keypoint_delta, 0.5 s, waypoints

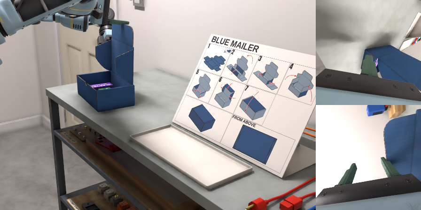R -108 172 1412, 88 17 45, -15 99 -9, 72. L -185 395 1562, 15 76 -63, 36 -63 -68, 0. Base. Camera 486, 0 35 94, 100 0 0

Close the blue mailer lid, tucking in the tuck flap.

R484505491501496502499504500 L534518487490484482487492487
